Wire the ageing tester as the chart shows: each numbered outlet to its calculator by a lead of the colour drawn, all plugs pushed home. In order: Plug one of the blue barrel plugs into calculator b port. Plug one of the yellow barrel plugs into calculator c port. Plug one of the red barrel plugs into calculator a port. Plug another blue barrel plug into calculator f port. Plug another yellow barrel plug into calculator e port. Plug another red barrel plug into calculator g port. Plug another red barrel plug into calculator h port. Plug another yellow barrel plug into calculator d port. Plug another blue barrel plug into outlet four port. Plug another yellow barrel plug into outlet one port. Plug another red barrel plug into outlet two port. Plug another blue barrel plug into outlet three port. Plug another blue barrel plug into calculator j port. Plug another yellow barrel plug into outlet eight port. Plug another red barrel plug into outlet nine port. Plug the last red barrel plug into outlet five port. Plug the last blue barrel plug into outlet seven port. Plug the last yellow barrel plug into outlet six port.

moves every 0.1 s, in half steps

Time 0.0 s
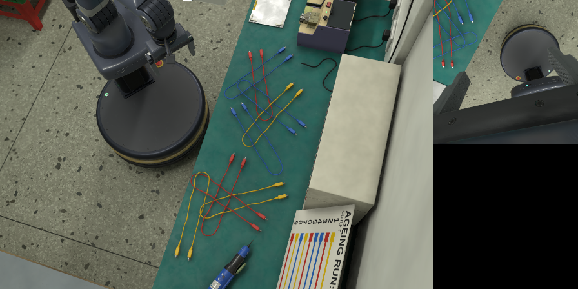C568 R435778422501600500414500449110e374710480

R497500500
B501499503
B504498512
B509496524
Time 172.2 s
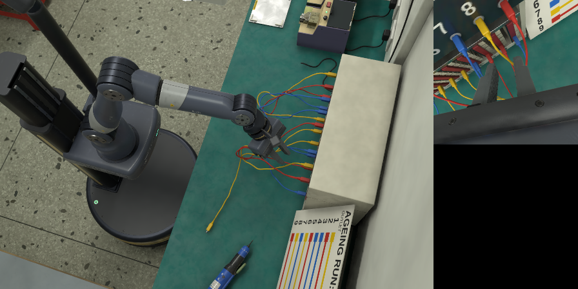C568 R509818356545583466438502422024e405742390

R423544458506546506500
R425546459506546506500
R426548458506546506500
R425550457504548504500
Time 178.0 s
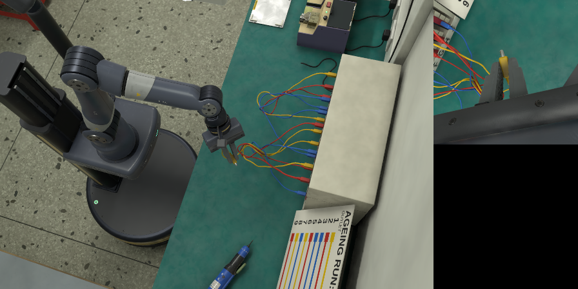C568 R473819358520589459410500456011e385734395

R574476565500458500500
R580486559500458500500
R584492555501460499500
R589500546501464499500
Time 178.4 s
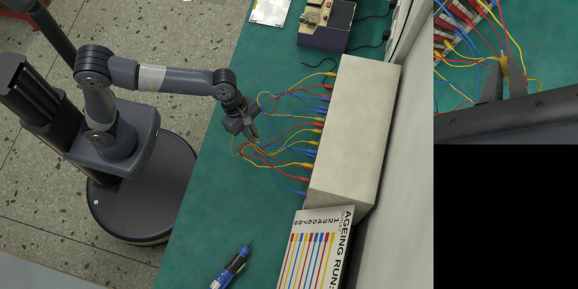C568 R492814374532589468431499428011e393736397

R589506535501472499500
R578510524501482499500
R565510511501488499500
R562510497501484499500
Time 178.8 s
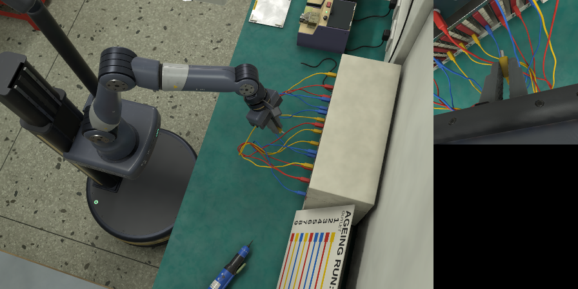C568 R508816380537589474443500418011e406742397

R566514487500476500500
R573518480500468500500
R578518478500466497500
R565516480500476497500
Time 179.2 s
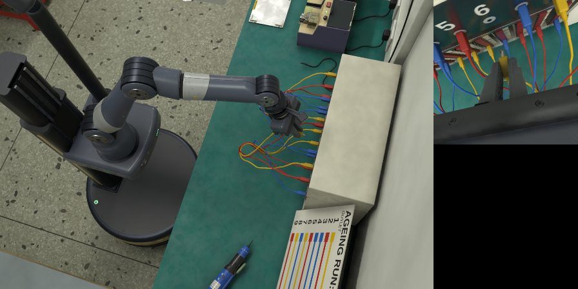C568 R524819377541590482460500408011e419751394

R545510486500488497500
R521504490
R503500497500500500500
R497496500
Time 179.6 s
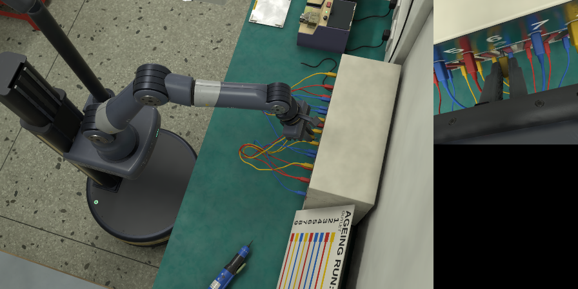C568 R533822375543589485468500405011e424755392

hold
hold
hold
R504500496
R513500493
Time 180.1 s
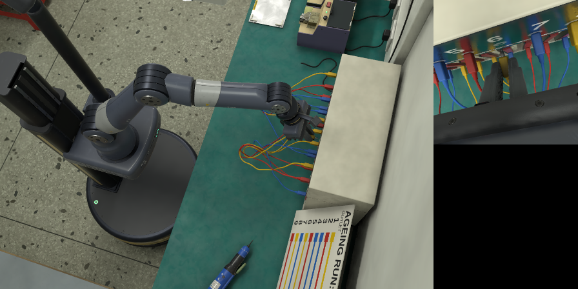C568 R533821374543589485468500405011e425756392

R517500491
R517498491
R518500493
R520500491
